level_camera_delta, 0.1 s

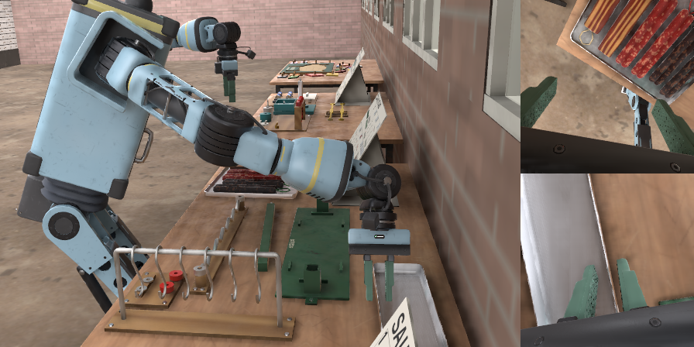R 202 531 952, -5 91 -42, -99 0 12, 24. L -116 301 1929, -1 100 2, 20 2 -98, 110. Base. Camera 576, -1 29 96, 100 4 0

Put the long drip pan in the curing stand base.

R499516493500500500500 L500500500
